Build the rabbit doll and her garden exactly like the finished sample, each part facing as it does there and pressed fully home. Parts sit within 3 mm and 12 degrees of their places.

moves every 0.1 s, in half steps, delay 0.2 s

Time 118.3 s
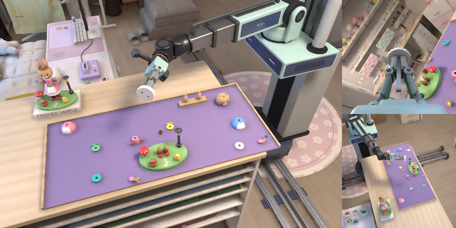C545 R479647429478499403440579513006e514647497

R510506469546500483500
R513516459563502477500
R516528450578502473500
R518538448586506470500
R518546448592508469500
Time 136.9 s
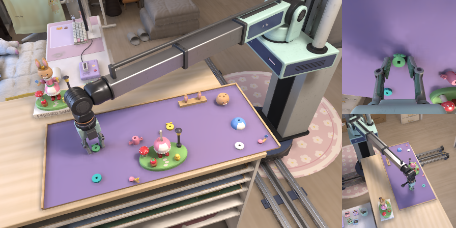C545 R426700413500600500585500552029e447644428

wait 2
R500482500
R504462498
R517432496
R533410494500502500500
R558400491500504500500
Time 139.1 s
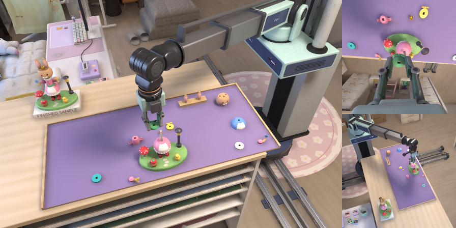C545 R487663404499600500592501538028e504611422

R504506498500500500500
hold
hold
R500502500
R500504502
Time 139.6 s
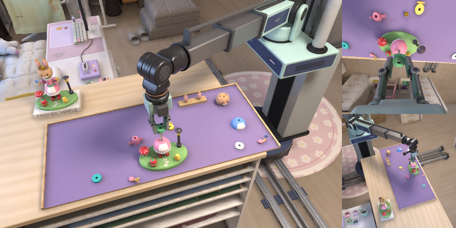C545 R489665404500600500593500538028e505613422

R500508502
R500510502
R500512500
R500510500
R500508500
hold
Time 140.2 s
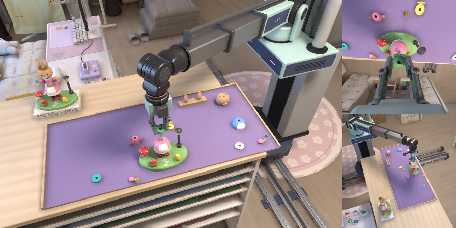C545 R489667404500600500593500538028e505614422

hold
hold
R500506500
R500514500
R500524500
R498532500
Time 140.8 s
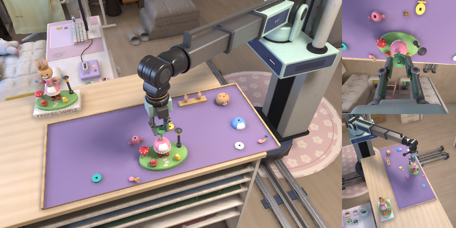C545 R489668404500600500593500538028e505615422

R498540500
R500544500
R500542500
R500536500
R500528500
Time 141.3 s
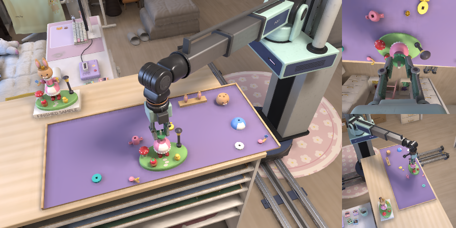C545 R489675404500600500593500538028e505622422

R500520500
hold
hold
R500502500
R500500500500500500512
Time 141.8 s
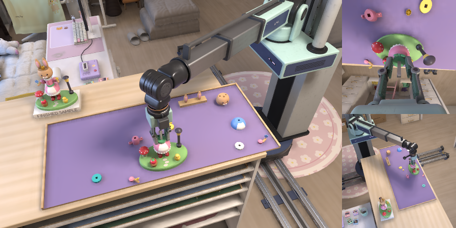C545 R489679404500600500593500538028e505625422

hold
hold
hold
R500496500
R500482500
R498464500500498500500
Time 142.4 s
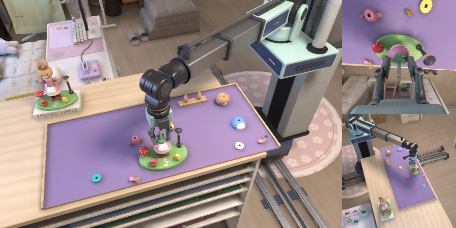C545 R489679404500600500593500538041e506625422

R491438505500486500500
R482422512500468500500
R467426520500444500500
R456442527500424500505
R448470532500412500500
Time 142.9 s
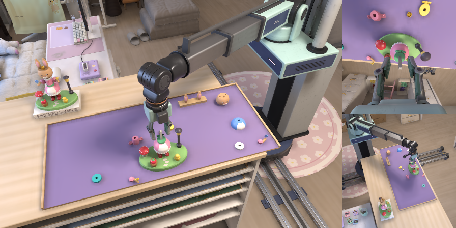C545 R487669405500600500589500546041e503615424

R446490534500406500500
R445510536502404500500
R445524536502404500500
R445538536502404500500
R448550534500404500500
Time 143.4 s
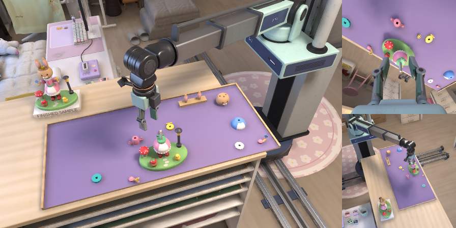C545 R476666412500600500540500592046e494613429

R448564532500408500500
R450580530500412500500
R459590525500426500500
R465596522500440500500
R478586513500462500500
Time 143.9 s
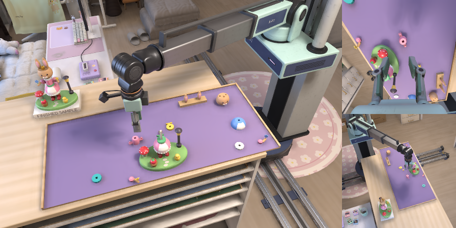C545 R467677417500600500484500599046e485624434

R489568509500478500500
R496540503
hold
hold
R500502500
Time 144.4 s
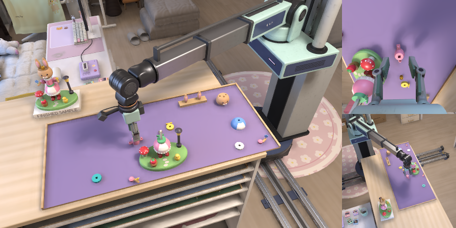C545 R463691420500600500463500593046e482636436

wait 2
R500508500
R500516500
R500528500
R500536500
R500536500
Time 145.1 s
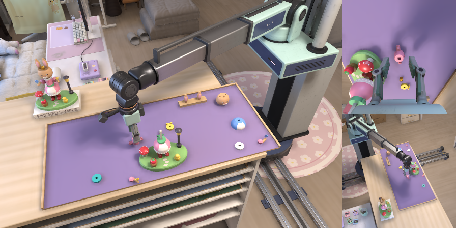C545 R463693420500600500463500593046e482638436

R500532500
R500524500
R500516500
R500510500
hold
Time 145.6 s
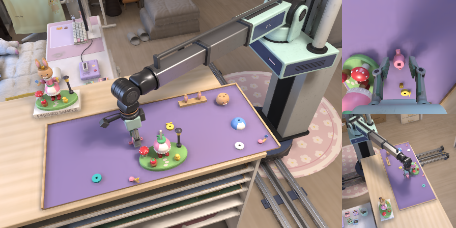C545 R463699420500600500463500593046e482643436

hold
R500500500500500500460
R500500500500500500460
R500500500500500500460
hold
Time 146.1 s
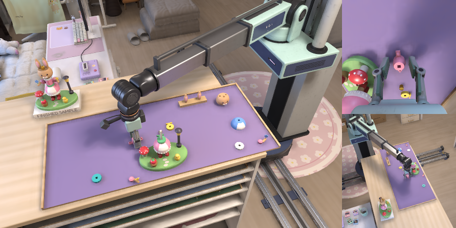C545 R463700420500600500463500593040e482643436

R500500500500500500470
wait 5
R500480500500498500500
R502458498500492500500
R509430495500470500500
R517414490500446500500
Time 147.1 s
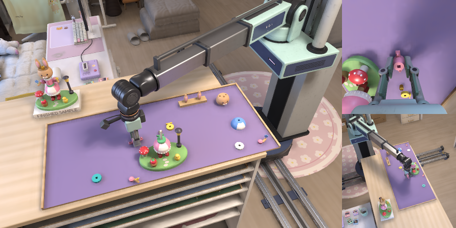C545 R463699420500600500462500593026e482641436

R524412485500422500500
R528416481500408500500
R531428480500400500500
R533436480502396500500
R533444480502392500500
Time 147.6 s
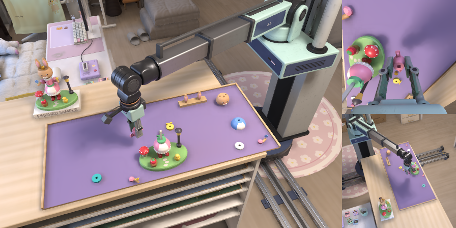C545 R467683417500600500427500568026e486627434

R533448480500392500500
R533454480500392500500
R533458480500392500500
R533460480500392500500
R533464480500392498500
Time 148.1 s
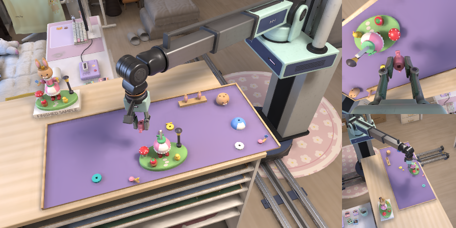C545 R473672413500600500400500501026e492618430

R533468480500392498500
R533470478500392500500
R533472478500392500500
R533474480502392500500
R533478480502392500500
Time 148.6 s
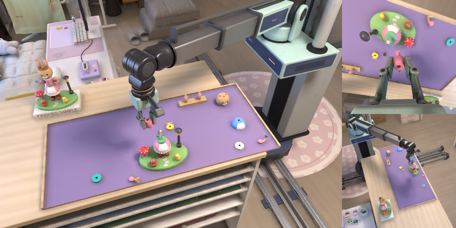C545 R480665409500600500426500433026e498612426

R533484480500392500500
R531492480500394498500
R528500481500402498500
R522514487500424498500
R515524490500448500500
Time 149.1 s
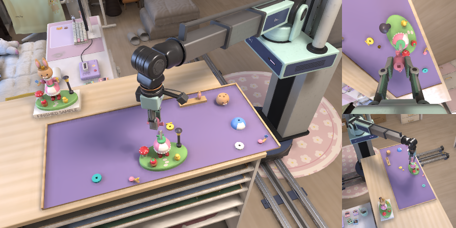C545 R486661405500600501490501400026e503609423

R509522495500470500500
hold
hold
hold
hold
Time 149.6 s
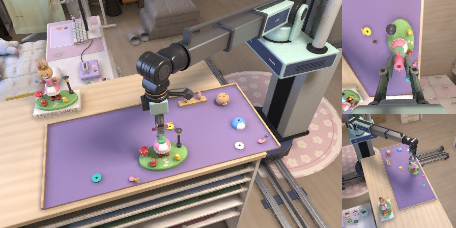C545 R489664404500600501521501402026e505612422

R500502500
R500506500
R500508500
R500510500
R500510500
R500510500
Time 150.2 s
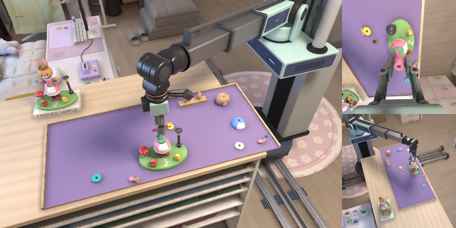C545 R489666404500600501521501402026e505613422

R500508500
hold
hold
hold
R500508500
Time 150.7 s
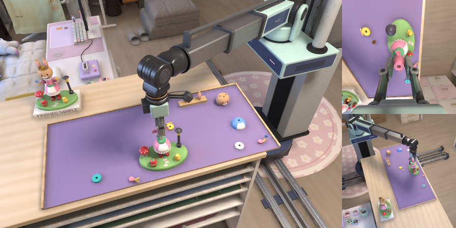C545 R489667404500600501521501402026e505614422

R500516500
R500530500
R500540500
R500544500
R500542500
R500532500
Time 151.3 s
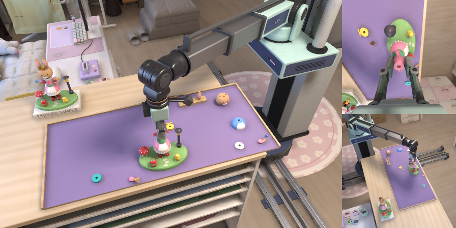C545 R489673404500600501521501402026e505619422

R500520500
R500512500
hold
hold
R500502500
R500500500500500500512
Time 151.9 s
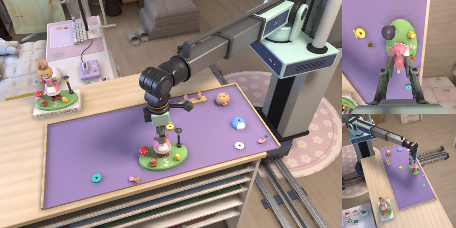C545 R489677404500600501521501402026e505623422

hold
hold
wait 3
R500498500
R500484500
R498464498500500500483
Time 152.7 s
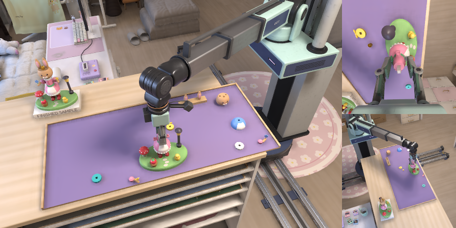C545 R489677404500600501521501402038e506623422

R497434496
R491414489500496500500
R479412473500492500500
R465428456500486500500
R450462434500482500494
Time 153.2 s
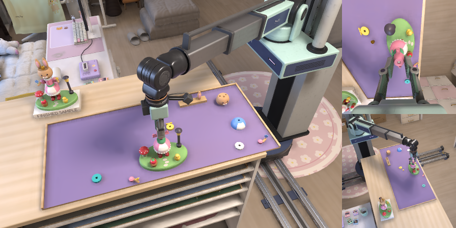C545 R488665402500600501522501403026e504612420

R437500418500476500500
R432538411500474500500
R434568413498476500500
R443592425498478500500
R451604436498482500500
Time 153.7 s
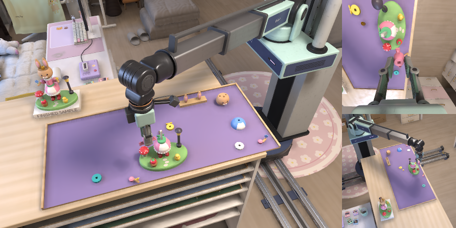C545 R476665387500600501537501407026e493612405

R464612451498486500500
R474608467498490500500
R484592480
R491570491
R497542496
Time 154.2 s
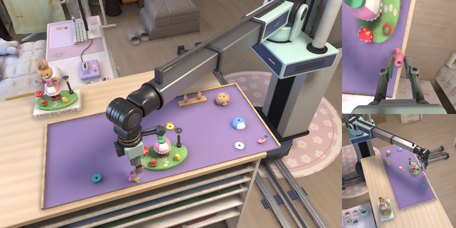C545 R469685377500600500546500411026e485630396

hold
hold
hold
R500512500502502500500
R500518500502506500500
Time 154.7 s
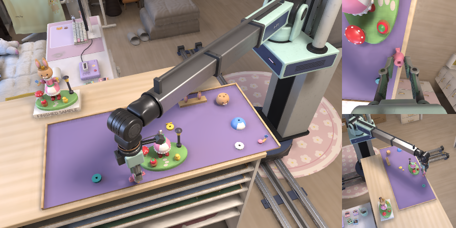C545 R469690377500600499546499411026e485635396

R500530498
R500540498502504500500
R498544498
R498540500
R498534500
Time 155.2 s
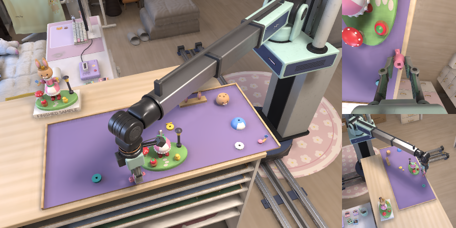C545 R469693377500600500544500410026e485638395

R498530500
R498524500502500500504
R498520500502500500490
hold
hold
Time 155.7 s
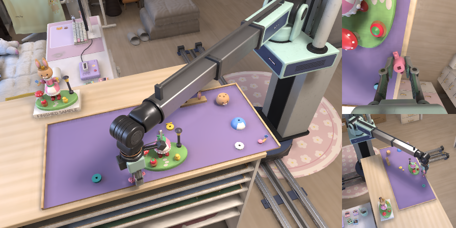C545 R469696376499600500544501410025e485640395

hold
R498518502500500498505
hold
hold
hold
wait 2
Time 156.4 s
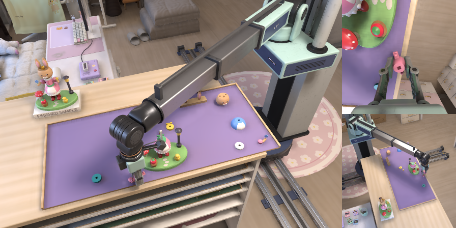C545 R469696376500600500544500410025e485640395

hold
R498502500
R498488500
R498474500
R500464500
R500468502
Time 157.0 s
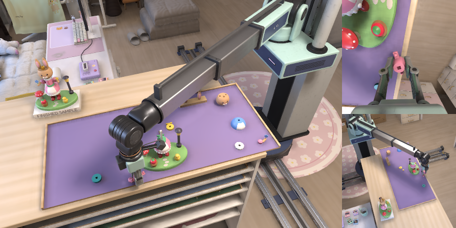C545 R469695376500600501544500410025e485639395

R500482500
R500492500500502500500
R500498500
hold
hold
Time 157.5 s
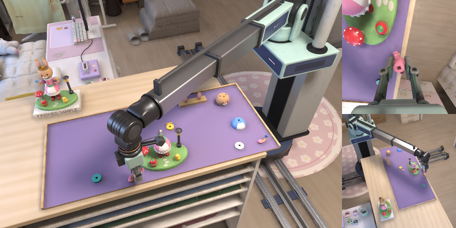C545 R469691377500600500543500410025e485635395

R498504500498482500500
R498506502498466500500
R498514502498468500500
R500522502
R500528500500492502500
R500530500
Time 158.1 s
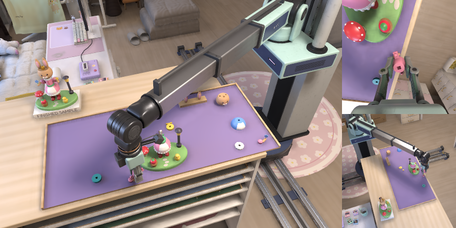C545 R469692377500600500555499417025e485637396

R500524500
R500518500
R500512500
R500512500500500498490
hold
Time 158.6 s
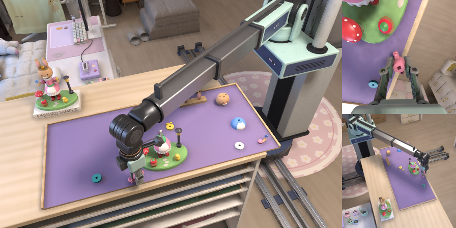C545 R469696377499600499557500418025e485640396

hold
hold
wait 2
R498512500502500500505
hold
hold
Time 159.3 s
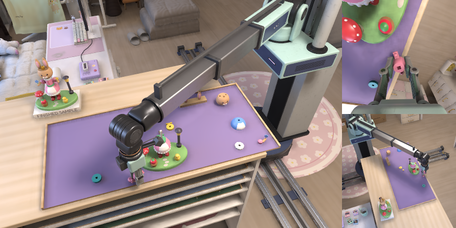C545 R469696377500600499557499418025e485640396

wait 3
R500498500
R500486500
R500472500
R502464500
R500470500
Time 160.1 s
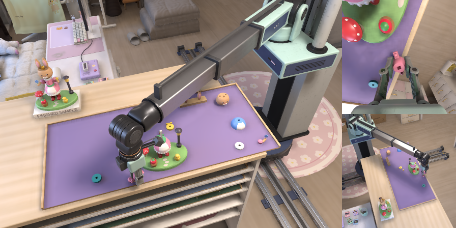C545 R468695377500600500557500418025e485638396

R500484500
hold
hold
hold
R498512502
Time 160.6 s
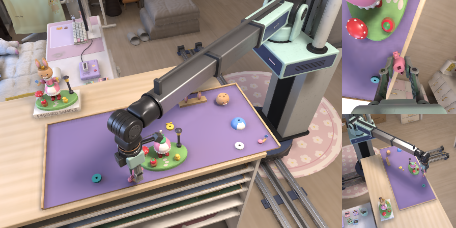C545 R469691377500600500557500418025e485635396

R496522502
R496532502
R496534500
R498528500
R500520500
R500512500
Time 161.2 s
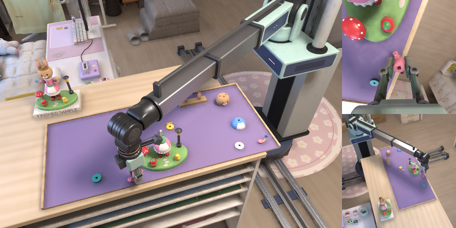C545 R468695377500600500557500418025e484640396

hold
R500512500500500498490
hold
hold
hold
R500512500502500500500
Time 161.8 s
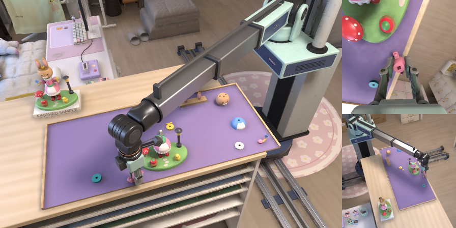C545 R468696377500600499557500418025e484640396

hold
hold
hold
R500512500500500500505
hold
hold
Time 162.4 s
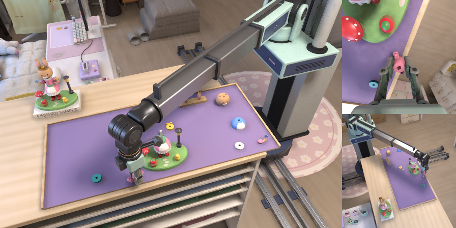C545 R468696377500600500557500418025e484640396

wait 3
R500498500
R500484500
R500472500
R502464500
R502472500
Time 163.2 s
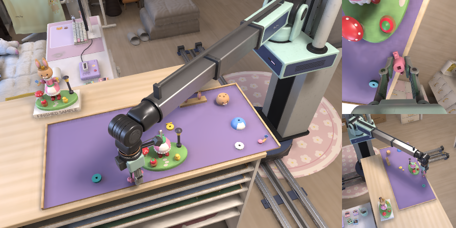C545 R468695377500600500557500418025e484638396

hold
R500494500
hold
hold
R498510500
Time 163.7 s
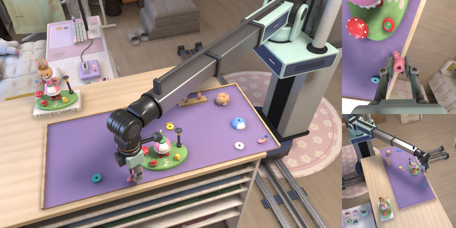C545 R468691377500600500557500418025e485635396

R496522500500502498500
R496532500
R498534500
R500528500
R500520500
hold
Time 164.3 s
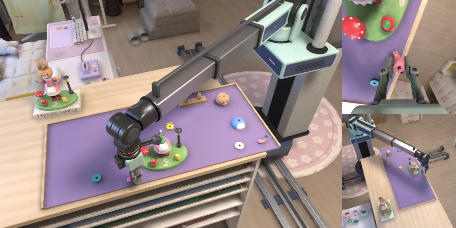C545 R468695377501600500556500417025e484640396

R498512498
R498512498500500500490
hold
hold
hold
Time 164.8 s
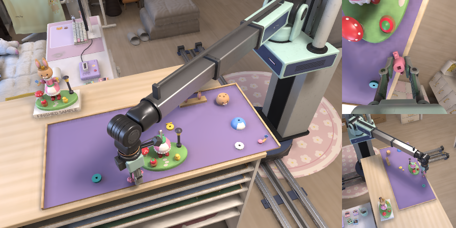C545 R468696377501600500556499417025e484640396

hold
hold
R498512500502500500505
hold
hold
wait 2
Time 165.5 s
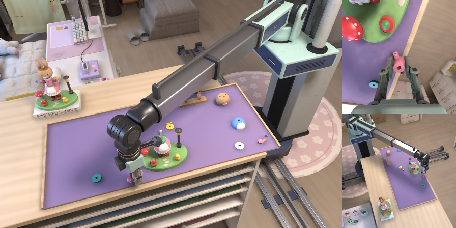C545 R468696377501600500556500417025e484640396

hold
R500498500
R500484500
R500472500
R500464500500498502500
R500472500
R500484500
hold
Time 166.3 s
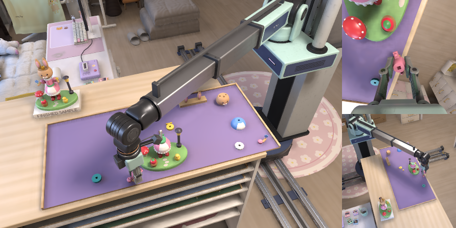C545 R468692377500600500557500418025e484636396

hold
hold
hold
R498510500498502500500
R498522500498504500500
R498532500
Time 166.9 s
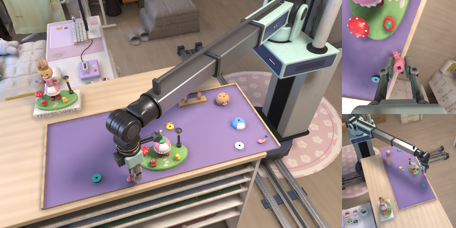C545 R468691377500600500557500418025e484635396

R500534500
R500528498
R500520500
R500512500
hold
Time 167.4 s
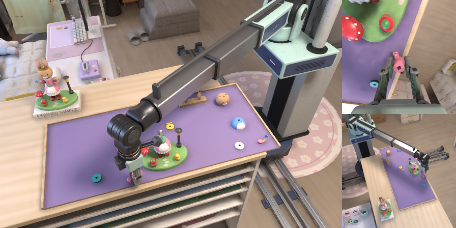C545 R468696377500600499556500417025e484640396

R498510500500500498490
hold
hold
hold
hold
hold
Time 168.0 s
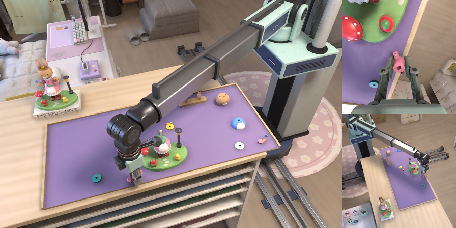C545 R468696377501600499556499417025e483640396

R500510500500500500505
hold
hold
hold
R498510500502500500500
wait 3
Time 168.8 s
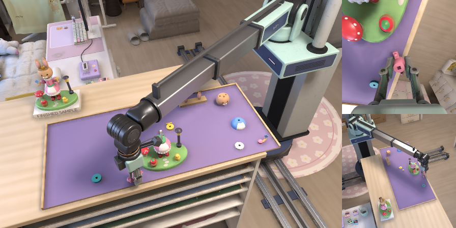C545 R467696377500600499556499417025e484640396

R500494500
R500474500500500500490
R505444507500504500500
R512414516500510498500
R524398531500520496500
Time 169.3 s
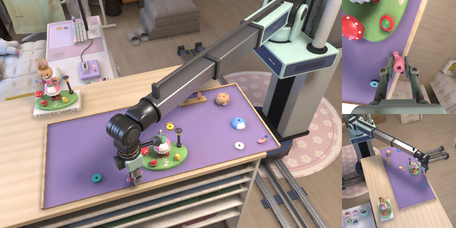C545 R467693377500600500555499417025e484637396

R537394545501528494500
R549398560501536492500
R558406571501544490500
R563418578501550488500
R567432583504552486500
